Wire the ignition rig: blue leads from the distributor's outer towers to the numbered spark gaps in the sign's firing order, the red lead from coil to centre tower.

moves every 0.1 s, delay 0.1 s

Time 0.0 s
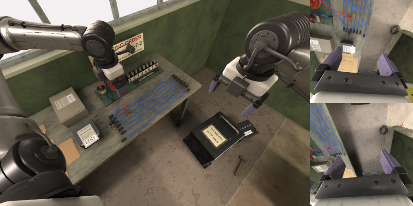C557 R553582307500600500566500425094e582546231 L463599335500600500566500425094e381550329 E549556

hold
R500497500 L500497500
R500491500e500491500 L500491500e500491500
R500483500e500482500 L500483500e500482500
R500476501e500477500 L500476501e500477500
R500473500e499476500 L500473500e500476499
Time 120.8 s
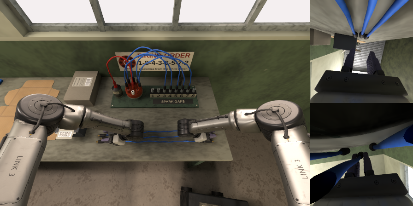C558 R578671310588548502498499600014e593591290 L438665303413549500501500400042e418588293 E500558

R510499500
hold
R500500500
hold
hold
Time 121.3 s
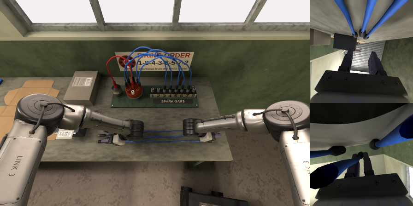C558 R582671310588548502498500600014e595590290 L438665303413549500501500400042e418588293 E500558

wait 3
L500503501500499500477
L501505502
L501506502500499500500
L501506502500498500500
L500507502
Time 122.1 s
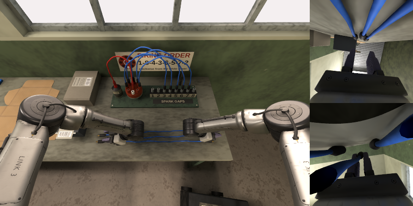C558 R582671310588548502498499600014e595590290 L438667303413549498502500400024e419590293 E500558

L500507502500499500500
L500507502
L501507501500499500500
L501508501
L501510501
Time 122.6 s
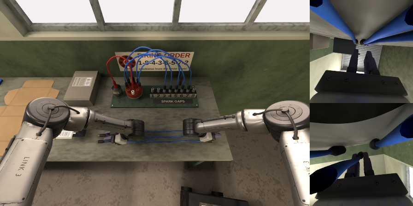C558 R582671310588548502498499600014e595590290 L439670304413548496505500400019e421593292 E500558

L500511500
L500510500
L500506500
hold
hold
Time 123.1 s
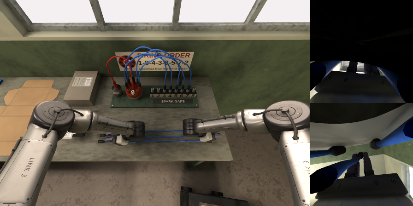C558 R582671310588548502498499600014e595590290 L439675304413548496505500400019e422596292 E500558

L500501500500500500481
hold
hold
hold
hold
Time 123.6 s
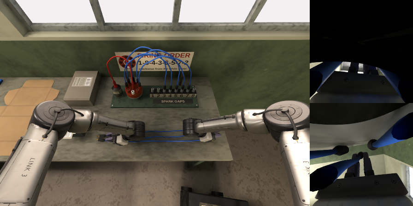C558 R582671310588548502498500600014e595590290 L439674304412548496505500400014e422596292 E500558

hold
hold
hold
hold
hold
R500491501500500501500 L500493500501500499500
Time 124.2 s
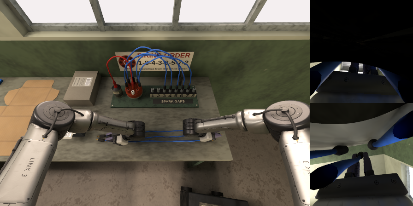C558 R582671310588548502498499600014e595590290 L439674304412548496505500400014e422596292 E500558

R500483501502500502500 L500484501503500497500
R499483504507500507500 L501479504507499493500e485480501
R498487507512501511500 L501480506512498490500e482477500
R497488509517501515500 L502480507516498486500
R496489510519502517500 L503480509518498484500
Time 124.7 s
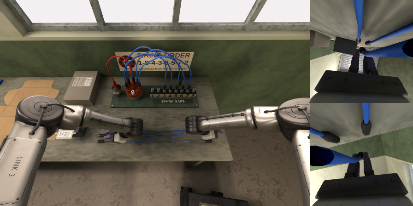C558 R581663312581558508500486599014e603582287 L439666306419558502507513401014e413586292 E500558

R495489513520502518500 L505479511519497482500
R494489516520503519500 L507480514519497482500
R492488518519503520500e520490487 L508480516519496481500
R490488520518504520500 L510481518518495481500
R489488522517505520500 L510482520517494481500
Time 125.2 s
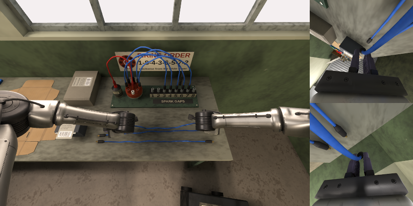C558 R577657320558576529516454588014e615577280 L443655313441578522522542412014e400578287 E500558

R488488523516507521500 L511483521516493480500
R487489524515508522500 L513483523515492479500
R486490527513509522500 L514484525513491478500e486497492
R486491529511509523500 L514486528511490478500e490498494
R486491529509510523500 L514487529509489478500
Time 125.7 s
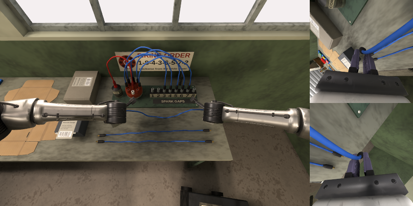C558 R570651333531584544548446569014e621579275 L450646326469587539553550431014e392576283 E500558

R488493528506512523500 L514490529508487477500
R489496527504514523500 L512493529506486477500
R491497526503515523500e499507500 L509495531504486477500
R493499525501515523500e498506501 L507497531503486478500
R495499528500515522500e495508503 L506499531502485479500
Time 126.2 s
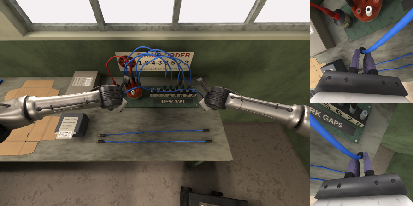C558 R564648348505588548582469548014e620582275 L456641342495589544584527454014e390581281 E500558

R496501532499514520500e490509507 L506501530501485480500
R496503535499512516500e485508511 L505503527501488484500
R495504535499509511500 L504505524500492489500
R495506530499505506500 L505507522500495494500
R495509525500502503500 L505509521500497497500
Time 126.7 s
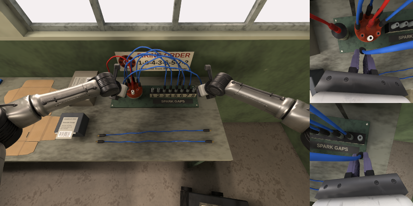C558 R562650365489588546596497528014e612587281 L458643357511588546597501474014e394586283 E500558

R495510521 L505510519
R495509517 L505509516
R497505510 L503506509
hold
L500500500
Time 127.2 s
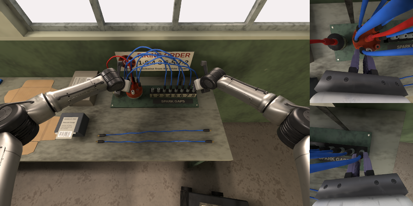C558 R560654374488588546596498528014e605590285 L460647365512588546597500476014e400589286 E500558

hold
hold
hold
hold
R499502500 L500502500
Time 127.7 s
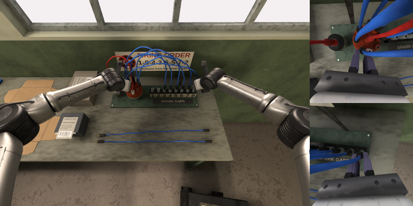C558 R560654374488588546596498528014e605590285 L460647365512588546597500476014e400589286 E500558

R499504501 L499504501
R499506501 L499506500e501501500
R500507500 L500507500e501500500
R501509499 L500510499
R501512499 L500512499
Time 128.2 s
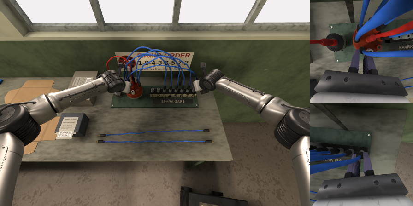C558 R559657374488588547596498528014e604592285 L460650365512588547597500476014e400590286 E500558

R501513497 L499514497
R501515495 L499515496
R501516494 L499516495
R501516494 L498516494
L498516494497500501500
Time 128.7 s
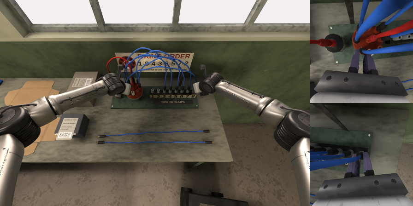C558 R559659374488587548596498528014e604594284 L460651365513586549597500476014e399592284 E500558

hold
hold
R501511494 L499512494
R501506496 L499506496
R500500498 L500500498
R500499499 L500499499
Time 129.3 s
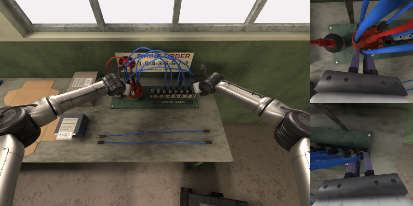C558 R559658374488587548596498528014e604593284 L460652365512587548597500475014e400592285 E500558

hold
L500499499
hold
R500499499500500500510 L500499499500500500510
R500499499500500500505 L500499499500500500505
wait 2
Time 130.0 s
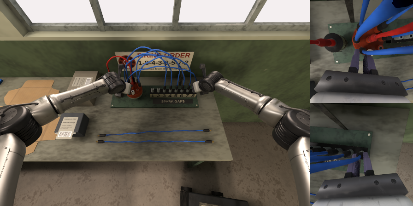C558 R559658374488588547596498528015e603593285 L460651365512587547597500476014e401591286 E500558

hold
hold
R500499499 L499499499
R501493495 L498492495
R503485489499500499500e513487495 L497485489499501501500
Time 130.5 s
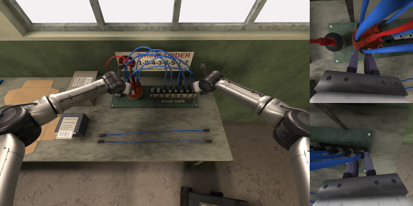C558 R559657373488588547596498528019e605592284 L460650364512588547597500476019e399591285 E500558

R506480478497498497500e520481492 L494481478497503504500
R509480468494495493500 L491481468494506507500
R509486459490491488500 L487486461491509512500e484479494
R508491457487487484500 L484494460487512517500
R506496461485486482500 L484501465485514519500
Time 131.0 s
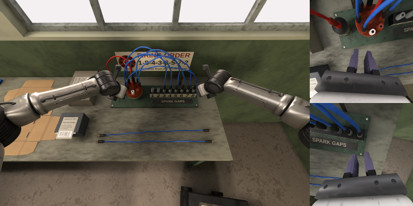C558 R564648356499594534591487540019e615582280 L455642347501594534592512462019e391581282 E500558

R505500465485486481500 L485505469485515519500
R503502467485486481500 L485507471485515519500
R503503467484486481500 L484507472485515519500
R503502468484486481500e490489508 L484507473485515519500
R504502469484486481500e489490508 L485506473485514519500e509492506
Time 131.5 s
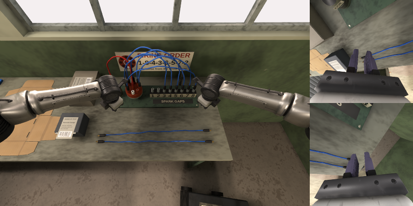C558 R566648338526596511570473567019e612577282 L446644332474596511570526434019e393577283 E500558

R504501469485486481500e487493509 L485506473485514520500
R504501469485486481500 L485505473485515520500
R504501469484486482500 L485506473485515519500
R504501469484486482500 L485505474485514519500
R503503469485486481500 L485507475486514519500
